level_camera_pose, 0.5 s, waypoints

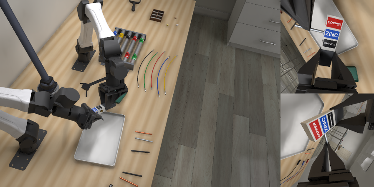R -63 920 716, 86 49 14, 34 -75 57, 5. L -44 939 792, 11 92 -39, -52 38 77, 36. Camera 1864, 8 73 68, 99 -11 0
R484730429586549514534425557005 L489735448511592461448538577036

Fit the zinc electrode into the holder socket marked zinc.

R484730430586549514534425557000 L489735448511592461448538576026
